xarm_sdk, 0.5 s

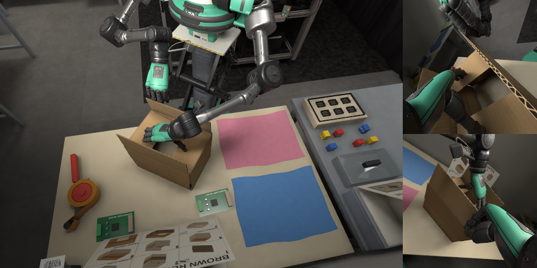R 424 74 1055, 0 -1 -100, 92 39 0, 0, tips 14 42 124, 22 51 126, 4 50 125, -13 49 121, -27 53 109. L 551 156 986, 6 1 -100, -5 100 1, 96, tips 16 25 115, 21 -118 116, 4 -119 118, -12 -120 114, -28 -115 94. Base. Camera 835 454 1711, -45 -25 -86, -49 87 0
right.set_servo_cartesian([424.5, 74.0, 1054.5, -180.0, 0.6, 113.0])
right.set_gripper_position(0)
right.move_thumb(14.4, 42.0, 124.0)
right.move_index(21.5, 51.4, 125.7)
right.move_middle(4.2, 49.5, 125.4)
right.move_ring(-12.5, 49.4, 121.4)
right.move_little(-27.2, 53.0, 109.1)
left.set_servo_cartesian([551.5, 155.8, 986.4, 179.6, 3.7, -177.2])
left.set_gripper_position(850)
left.move_thumb(15.6, 24.8, 115.3)
left.move_index(21.0, -118.5, 116.2)
left.move_middle(4.5, -118.9, 117.5)
left.move_ring(-12.3, -119.8, 114.2)
left.move_little(-28.2, -115.4, 93.9)
base.move(0.0, 0.0, 0.0)

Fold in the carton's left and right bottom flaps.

right.set_servo_cartesian([438.2, 75.1, 1054.4, -179.7, 0.4, 113.1])
right.set_gripper_position(1)
right.move_thumb(15.3, 45.4, 123.2)
right.move_index(20.6, 47.9, 124.5)
right.move_middle(3.7, 48.7, 124.8)
right.move_ring(-12.8, 50.9, 121.9)
left.set_servo_cartesian([551.4, 156.2, 984.6, 179.5, 3.6, -177.3])
left.move_thumb(16.5, 24.8, 116.3)
left.move_index(21.0, -117.9, 116.9)
left.move_middle(4.4, -118.2, 117.7)
left.move_ring(-12.3, -119.8, 114.3)
left.move_little(-28.4, -115.6, 93.6)
base.move(0.1, 0.2, 0.0)
